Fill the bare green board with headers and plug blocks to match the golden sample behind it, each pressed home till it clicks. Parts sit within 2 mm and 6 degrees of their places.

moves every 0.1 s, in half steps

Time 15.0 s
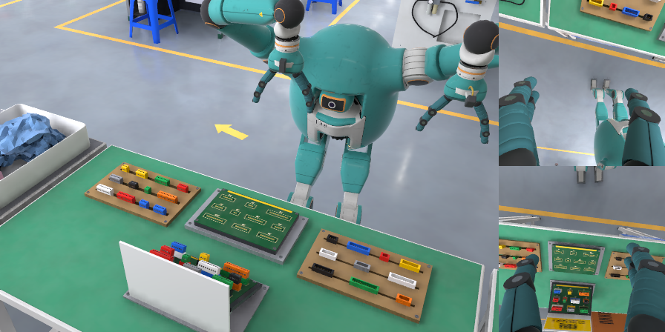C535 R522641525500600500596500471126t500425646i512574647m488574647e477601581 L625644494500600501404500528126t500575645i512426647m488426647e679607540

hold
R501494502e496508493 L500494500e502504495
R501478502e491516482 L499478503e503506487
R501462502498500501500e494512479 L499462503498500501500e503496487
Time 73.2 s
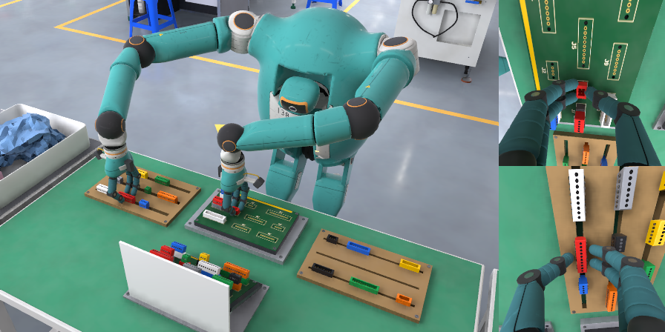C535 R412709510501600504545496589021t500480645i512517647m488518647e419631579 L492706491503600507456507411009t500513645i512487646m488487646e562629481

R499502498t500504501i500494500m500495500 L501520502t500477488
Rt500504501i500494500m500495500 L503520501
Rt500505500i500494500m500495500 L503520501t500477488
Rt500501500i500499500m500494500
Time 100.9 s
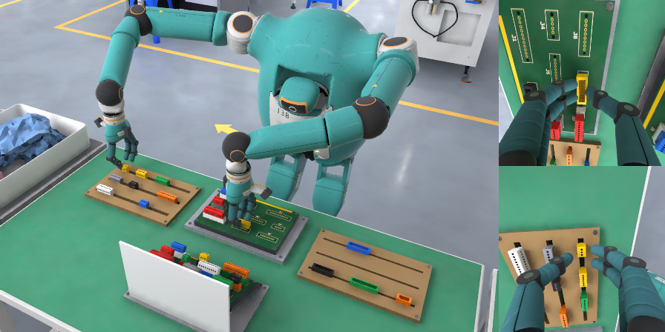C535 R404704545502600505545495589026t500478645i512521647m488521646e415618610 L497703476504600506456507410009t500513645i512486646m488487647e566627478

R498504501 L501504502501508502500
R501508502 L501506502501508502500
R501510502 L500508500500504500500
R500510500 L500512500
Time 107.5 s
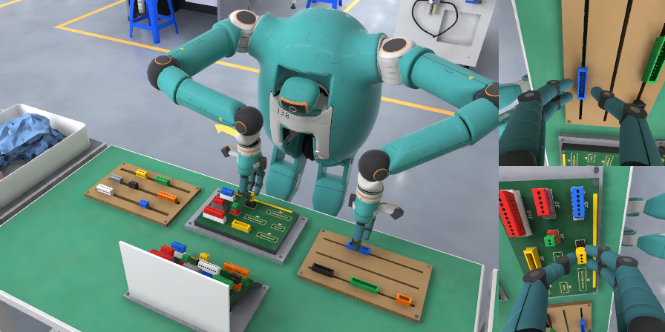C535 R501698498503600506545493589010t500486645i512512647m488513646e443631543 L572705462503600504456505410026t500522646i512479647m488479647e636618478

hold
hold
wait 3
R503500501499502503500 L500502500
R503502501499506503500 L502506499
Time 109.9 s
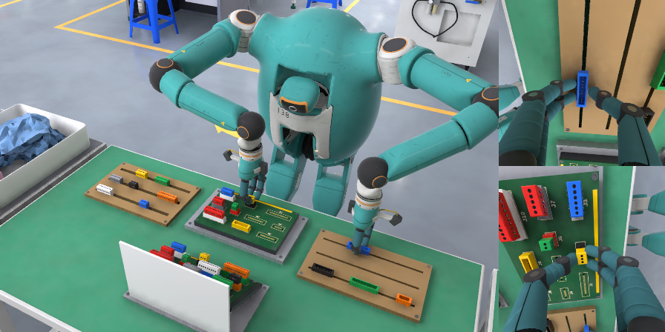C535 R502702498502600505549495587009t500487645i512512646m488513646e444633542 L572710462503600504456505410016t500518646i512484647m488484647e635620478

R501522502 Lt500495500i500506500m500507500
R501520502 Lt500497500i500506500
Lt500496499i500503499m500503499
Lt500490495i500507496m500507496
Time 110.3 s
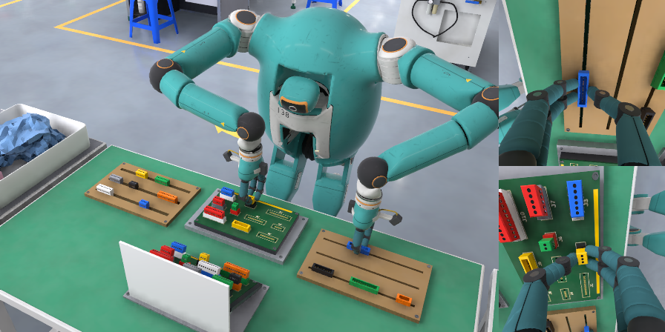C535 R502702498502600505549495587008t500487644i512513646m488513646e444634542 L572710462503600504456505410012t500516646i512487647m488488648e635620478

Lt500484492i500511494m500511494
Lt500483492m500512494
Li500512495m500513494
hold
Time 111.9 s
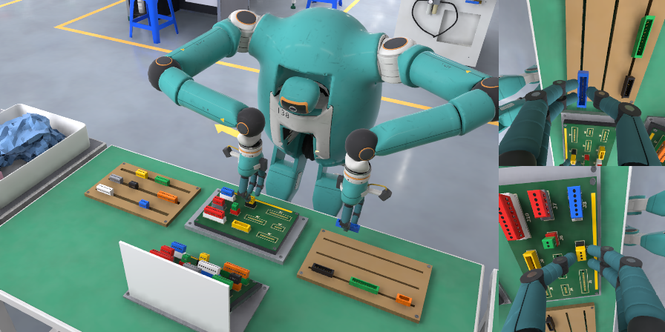C535 R500698499502600505548495587017t500483645i512517646m488517647e443632543 L560692465503600504456505410010t500514645i512488646m488488647e631614477

R436472520500498500500i500505500 L399496535502500499500e410504471
R413482528 L398502537
R402496531e438482569 L400500537
R398502533t500499500e443482573 L401500534
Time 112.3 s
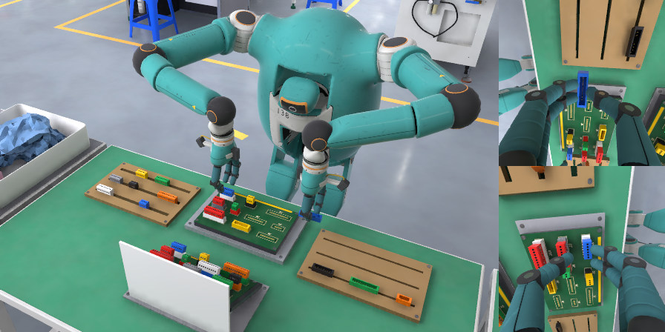C535 R481695505502600505548495588025t500479645i512521646m488521647e431628555 L538692473504600505456506410010t500514645i512488646m488488647e610615471

R398502533500498500500 L401502534502500499500
R396500534 L399502535
R394502535 L400504537
R395502532 L405508534
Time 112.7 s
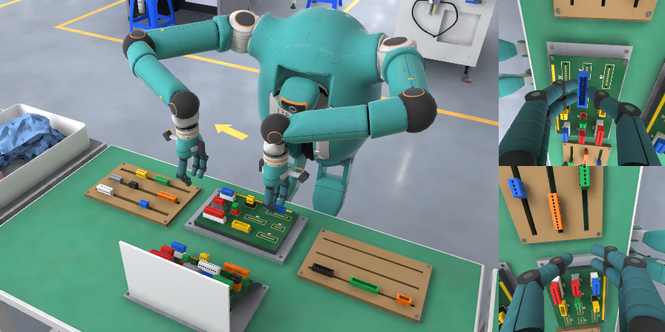C535 R458695513502600505547495588026t500478645i512521646m488521647e421625572 L516693480504600506456507411010t500514645i512488646m488488647e588618471

R398502533500498500500 L419516529
R398502533 L449532519
R395500532e484480562 L477546507
R395500532e488480557 L494542501
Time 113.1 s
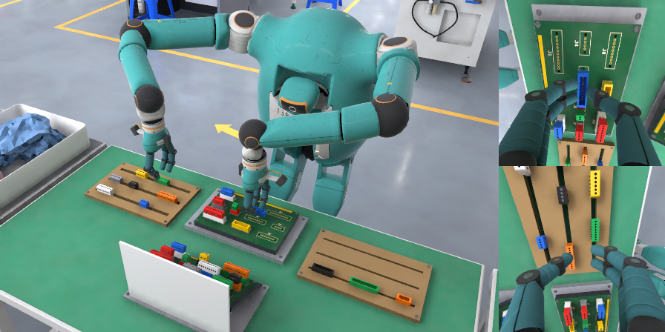C535 R434695520502600505546495589026t500478645i512521646m488521647e416622587 L506700484504600506456507411010t500514645i512488646m488488647e575623474

R398500533e492486551 L500528500
R398502533498498501500e495490543 L500514500500500500500
R398504533
R400506532 L500500500
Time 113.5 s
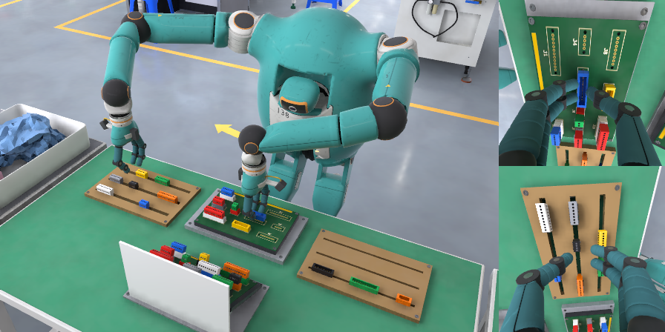C535 R412695527502600504545496589026t500478645i512521646m488521647e415619597 L506703484504600506456507411010t500514645i512488646m488488647e575625475

R411512528
R438526520
R468540512
R487540504501498502500
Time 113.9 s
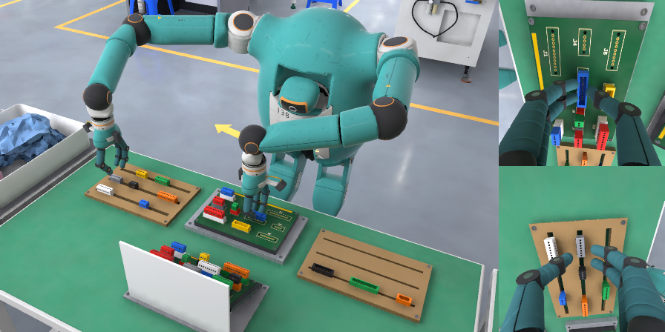C535 R400701531502600504545495589026t500478645i512521646m488521647e414622599 L506703484504600506456507411010t500514645i512488646m488488647e575625475

R498528501
R502514499
hold
hold
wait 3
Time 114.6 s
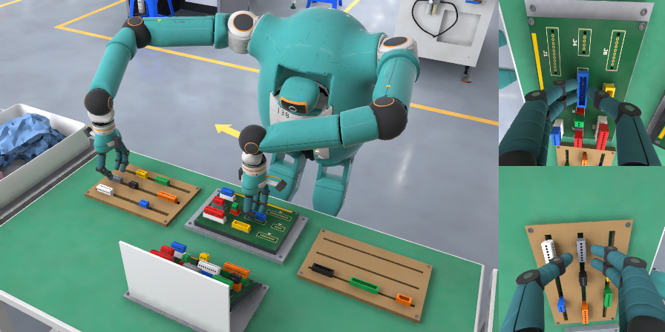C535 R400704531502600504545495589026t500478645i512521646m488521647e414623598 L506703484504600506456507411010t500514645i512488646m488488647e575625475

L501502502
hold
L501502502
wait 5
R500502500
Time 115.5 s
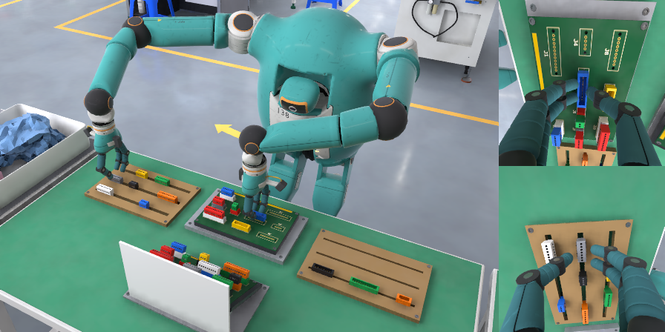C535 R400704531502600504545495589026t500478645i512521646m488521647e414623598 L506703484504600506456507411010t500514645i512488646m488488647e575625475

R498504501 L501504502500502500500
R498508501 L501508502
R500510500 L500510500
R502510499 L500510500
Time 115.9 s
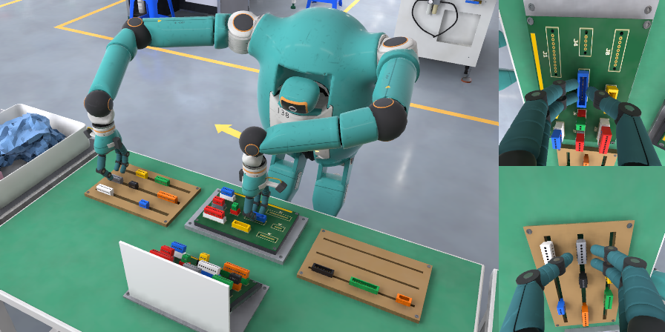C535 R400705531502600504545495589026t500478645i512521646m488521647e414624598 L506704484504600506455507411010t500514645i512488646m488488647e575626475

R500510500 L500510500
R501510502 L500508500
R501508502
R500510500 L500504500
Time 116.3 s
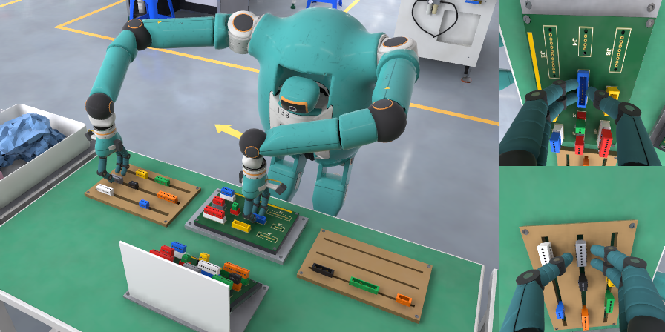C535 R400707531502600504545495589026t500478645i512521646m488521647e414625598 L506706484504600506455507411010t500514645i512488646m488488647e575627475

R497510499
R498508501
hold
hold
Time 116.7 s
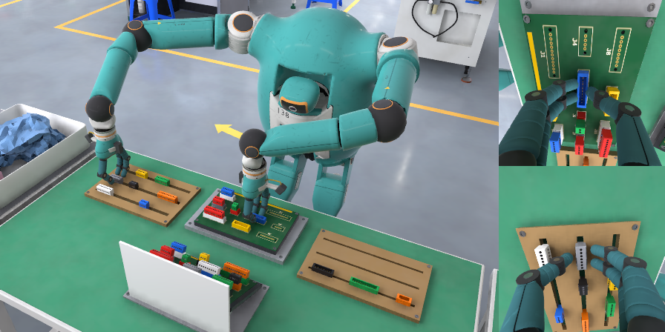C535 R400709531502600504545495589026t500478645i512521646m488521647e415626597 L506706484504600506455507411009t500514645i512488646m488488647e575627475

hold
Rt500504500i500496500m500495500 L500508500
L500514500
Rt500504500i500496500m500495500 L500518500
Rt500504500i500496500m500495500 L500520500500500500500
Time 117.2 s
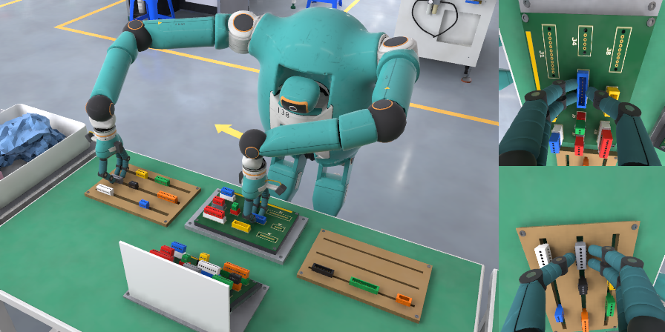C535 R400709532502600504545495589017t500482645i512517646m488516647e415626597 L506706484504600506455507411009t500514644i512487646m488488647e575627475

Rt500504500i500496500m500495500 L500522500
Rt500504500i500496500m500495500
Rt500499500i500496500m500499500 L501520502
Rt500499500i500496500
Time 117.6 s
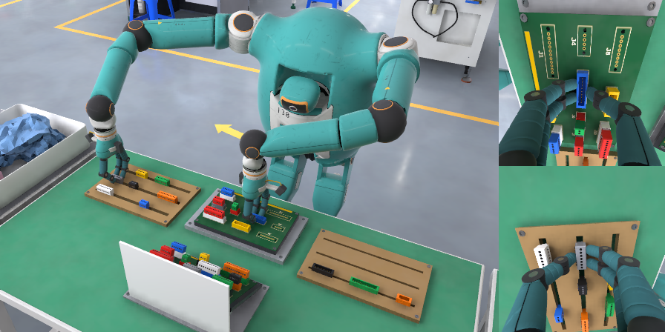C535 R400709532502600504545495589013t500483646i512513647m488513647e415626597 L506706484503600505455506411009t500513644i512487646m488487647e575627475

Rt500503499i500499500m500496499
R498500496t500511496i500495498m500492497
Rt500516493i500491496m500488495
Rt500517493i500489495m500487495
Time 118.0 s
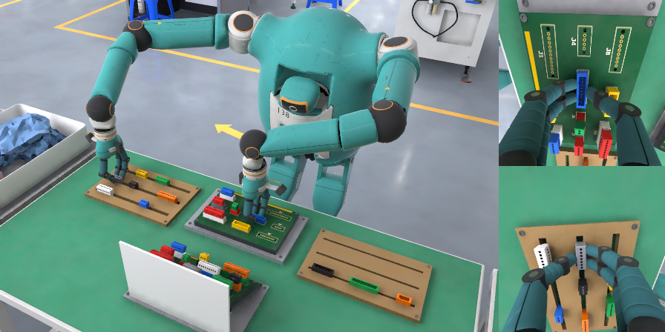C535 R400709532502600504545495589010t500485645i512513646m488512647e415626597 L506706484503600505455506411009t500513644i512487646m488487647e575627475

hold
R497498495m500487495
hold
hold
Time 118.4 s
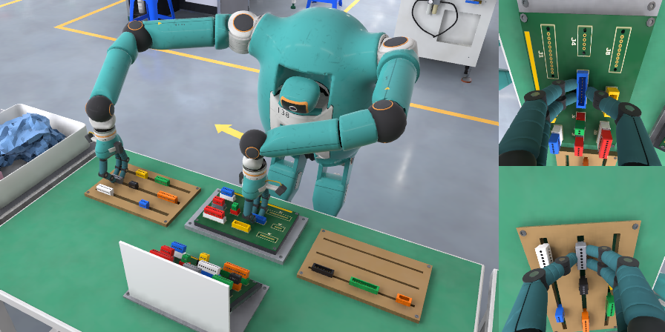C535 R400709531502600505545495589010t500486645i512513646m488512647e415626597 L506706484503600505455506411009t500513644i512487646m488487647e575627475

R499486498 L501510502t500489496i500510497m500510496
R499468498 L501502502t500496499i500503499m500504499
R498442496e499466507 L501502502t500501500i500499500m500499500
R506424495 L501500502t500502499i500498500m500498500
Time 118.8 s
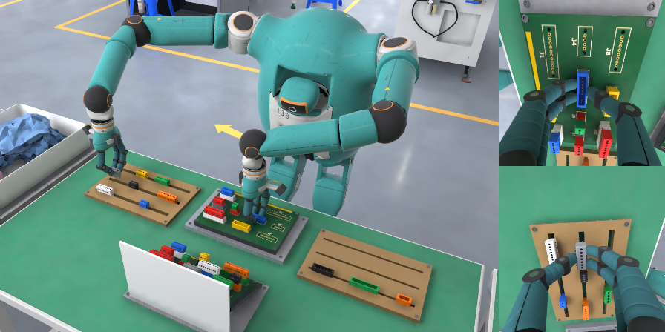C535 R400699531501600504545496589010t500486645i512513646m488512647e414622598 L506706484504600506455507411012t500515645i512486646m488486647e575627475

R538436479 L501490502t500503499i500497500m500497500
R569458459 L502474499t500503500i500496500m500496500
R587482450502500499500 L511456490t500505500i500495500m500494500
R590496448 L525448479t500504501i500495500m500495500
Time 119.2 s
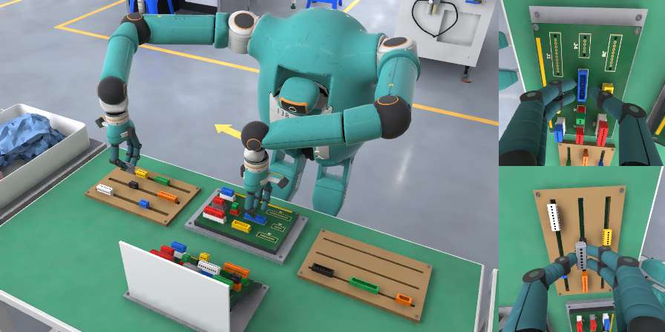C535 R416691522501600504545495589010t500486645i512513646m488512647e415619594 L508699483504600506455507411021t500520645i512482646m488482647e577624474

R594502446501500497500e511508441 L549462460500500500500e554468487
R594502446 L569482441e571478485
R593502445502500499500 L577496435e576488487
R594504446 L581502433
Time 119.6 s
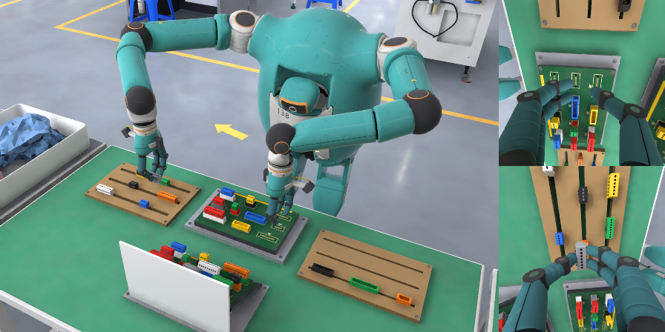C535 R436692510502600505545494589010t500486645i512513646m488512647e418621580 L523695470503600506455506411025t500522645i512479646m488479647e591619471

R591500446 L580500431
R592500447 L579502434
R592502447 L579502434498500501500
R593502445e543508425 L579502434
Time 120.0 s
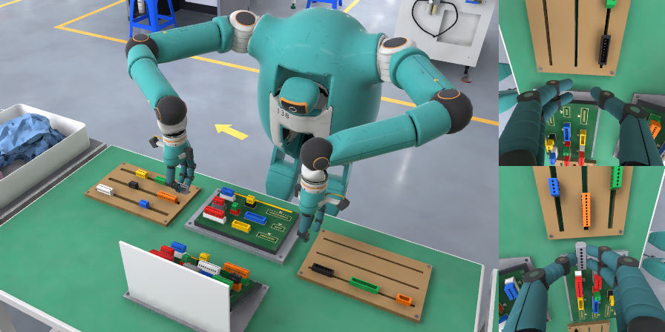C535 R457692498502600505545494589010t500486645i512513646m488512647e424625564 L540694456503600505455506411025t500522645i512479646m488479647e607618471

R591502446e548504427 L579502434
R594502446501500497500 L578502432499498498500
R592502447 L579502434
R590500448 L577502435
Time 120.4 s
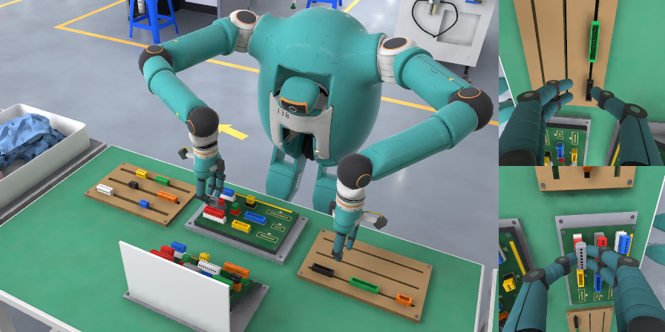C535 R477692486503600506545493589010t500486645i512513646m488512647e437627548 L558695441503600505456506411025t500522645i512479646m488479647e618618472

R587500450 L571508440
R580504454500500500500 L560518450498500501500
R562514463e557504458 L539534467
R542524477 L515544486
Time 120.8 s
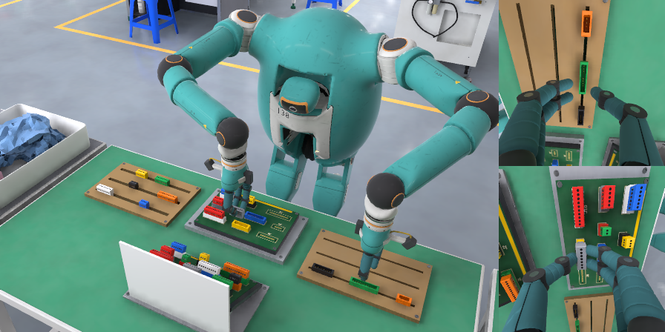C535 R493694477503600507545493589010t500486645i512513646m488512647e451628536 L569700432503600505456505410025t500522645i512479646m488479647e624620473

R521528489 L503540496
R505524497 L498526501
R499512498 L498512501
hold
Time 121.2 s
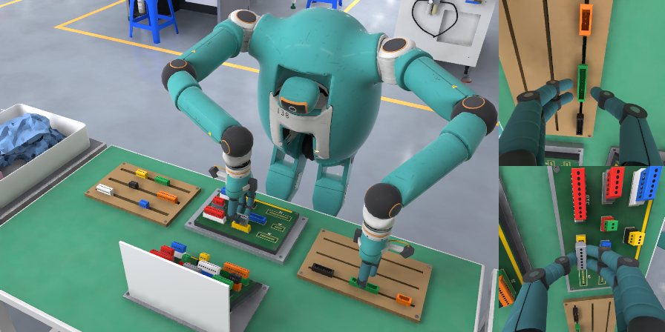C535 R495697476503600506545493589010t500486645i512513646m488512647e454630535 L569705432503600504456505410025t500522645i512479646m488479647e623623473

R500502500
hold
hold
hold
R501500502t500514494i500488495m500486494
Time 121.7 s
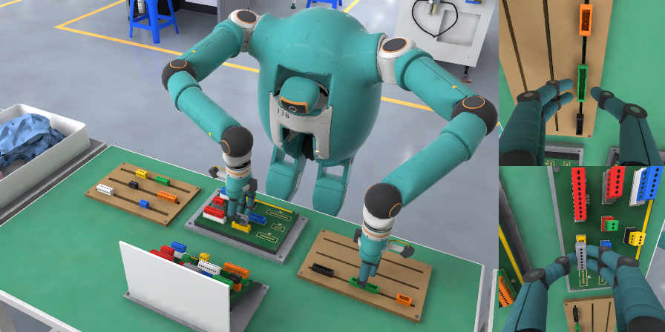C535 R495698476503600506545493589010t500486645i512513646m488512647e454631535 L569705432503600504456505410025t500522645i512479646m488479647e623623473

R502500504
hold
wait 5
R500502500 L500502500
R501504502500498500500 L502506499
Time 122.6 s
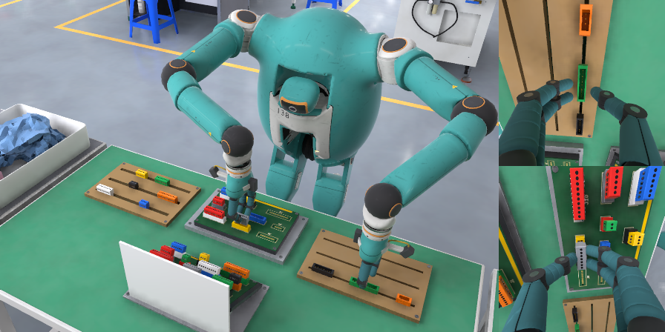C535 R495698476503600506545493589010t500486645i512513646m488512647e453631535 L569705432503600504456505410025t500522645i512479646m488479647e623623473

R501506502 L503508501
R501508502 L500510500
R500510500 L500510500
R500510500 L500510500
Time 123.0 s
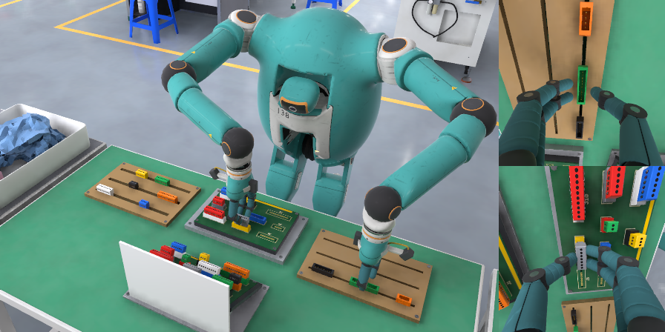C535 R495699476503600506544493590010t500486645i512513646m488512647e454632535 L570707432503600504456505410025t500522645i512479646m488479647e622624473

R500510500 L500510500
R500510500 L500510500
R500508500 L500510500
L500510500
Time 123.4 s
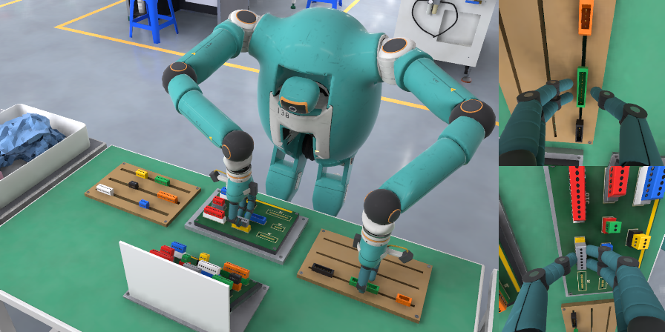C535 R495701476503600506544493590009t500486645i512513646m488512647e454633535 L570709432503600504456505410025t500522645i512479646m488479647e622625473

L500508500
hold
R500504500
L500500500
hold
R500506500 Lt500496500i500504500m500505500
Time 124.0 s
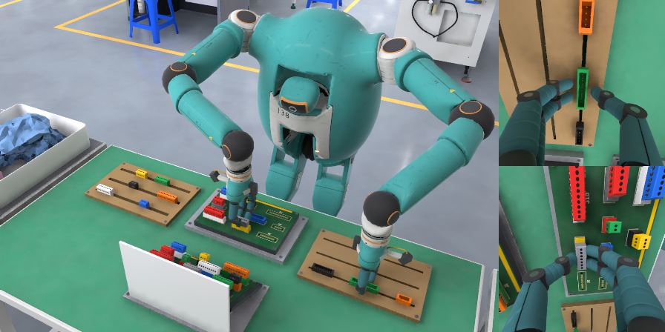C535 R495701476503600506544493590009t500486645i512513646m488512647e454633535 L570710432503600504456505410025t500522645i512479646m488479647e622626473

R500512500
R500516500 Lt500496500i500504500m500505500
R500520500 Lt500496500i500504500m500506500
R500522500 Lt500496500i500504500m500506500
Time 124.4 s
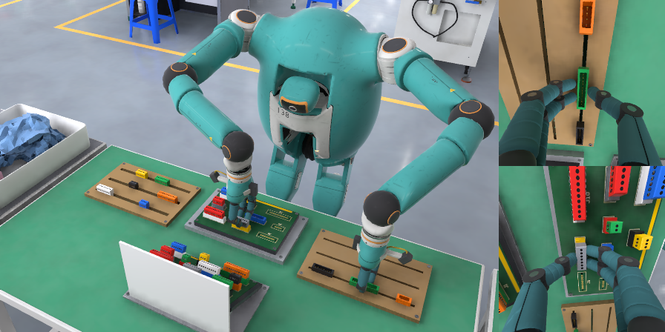C535 R495702476503600506544494590009t500486645i512513646m488512646e454633535 L570710432503600504456505410015t500517645i512484646m488486647e622626473

R500522500 Lt500496500i500504500m500506500
Lt500501500i500504500m500501499
Li500505500m500500499
Rt500514494i500489496m500487495 Lt500495498i500502499m500505498
Lt500488496i500505498m500509497
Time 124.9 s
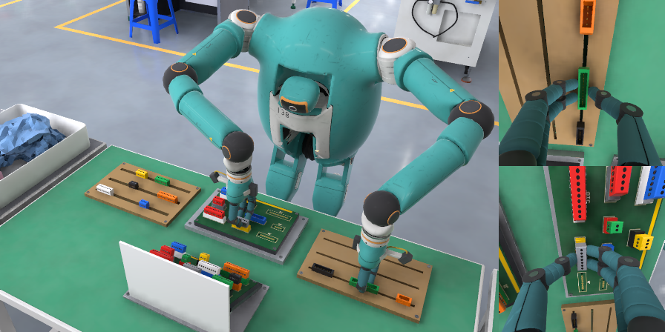C535 R495702476503600506544494590009t500486644i512513646m488512646e454633535 L570710432503600504456505410013t500517645i512487647m488487647e622626473

Lt500482493i500509496m500514495
Li500511496
Li500511495
L500498496m500514494
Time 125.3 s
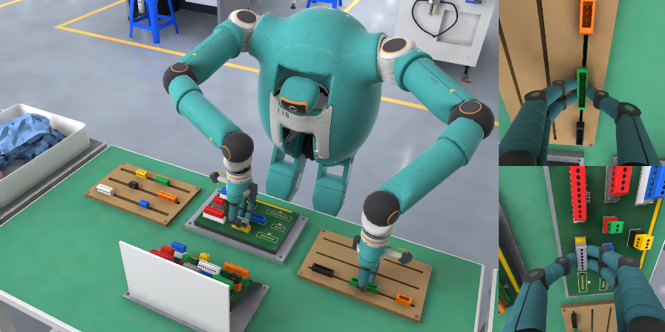C535 R495702476503600506544493590009t500487644i512513645m488513646e454633535 L570710432503600504456505410010t500514645i512487646m488488647e622626473

L499498494
hold
hold
R501510502t500511496i500491497m500490497 L499486498
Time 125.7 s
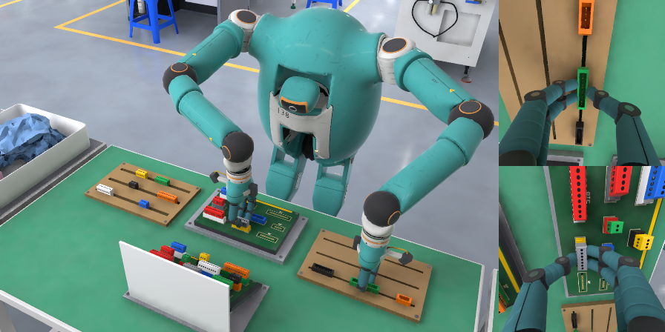C535 R495702476503600506544494590009t500487644i512513645m488513646e454633535 L570710432503600504456505410010t500514645i512487646m488488647e622626473

R501502502t500504499i500497499m500496499 L499470498
Rt500499500i500501500m500501500 L499448498
R501500502t500498500i500502500m500502500 L496432504e505460502
R501488502t500497500i500503500m500503500 L478434527
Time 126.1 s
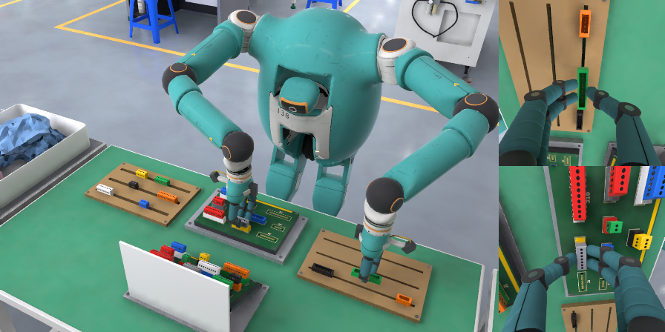C535 R495701476503600506544493590013t500484645i512515646m488514647e454633535 L569699432503600504456505410010t500514645i512487646m488488647e624620473

R495474503t500497500i500504500m500504500 L459452552502500499500
R466468512t500495500i500505500m500506500 L444476568
R436472525t500496500 L437494576502500499500
R413486537500500500500i500503501e435482548 L436502579
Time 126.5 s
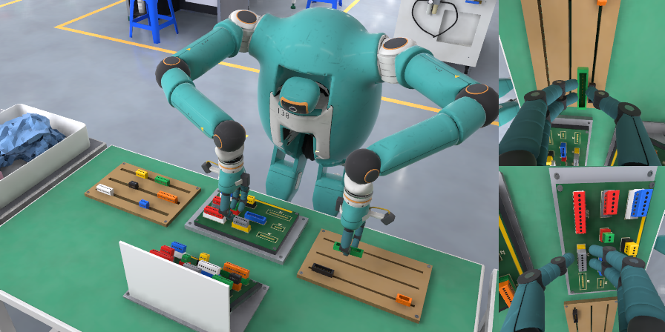C535 R488695479503600506544494590023t500479645i512519646m488519646e447630539 L558692445503600504456505410010t500514645i512487646m488488647e621616473

R402498542e432486556 L435502579502500499500
R401502543t500499501e436492561 L436500579
R399502544500500500500e443494564 L436502579
R398502542e447492564 L435502577503500501500
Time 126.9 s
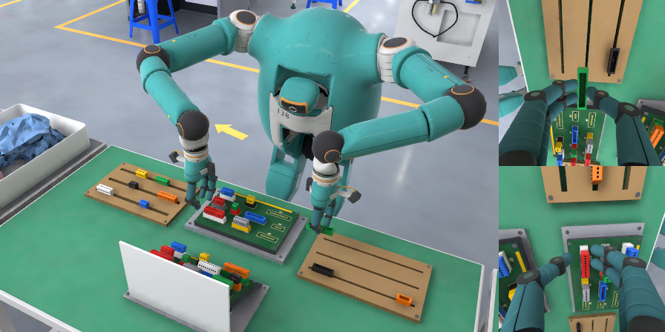C535 R466694489503600505544494590026t500478646i512521647m488521647e433627553 L543692463504600504456505410010t500514645i512487646m488488647e612616471

R398502542 L436502579
R399504544 L437504580504500498500
R398498542 L435500577e433500500
R398502542 L442510571e435504503
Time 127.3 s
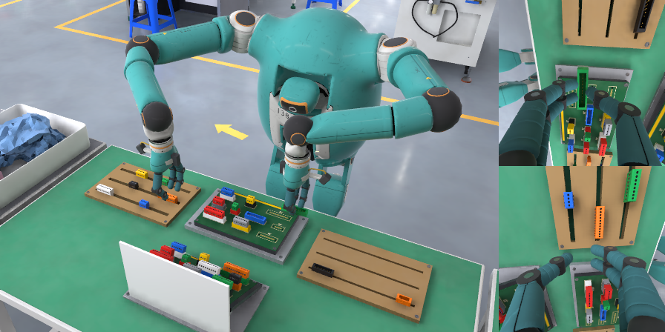C535 R443694498503600505544494590026t500478646i512521647m488521647e424625566 L529692480504600505456507410010t500514645i512487646m488488647e599617470

R396502543498502501500 L452520560e442512504
R398502542 L471536537
R401502543 L487544515
R400500541501500502500 L497538504503500501500
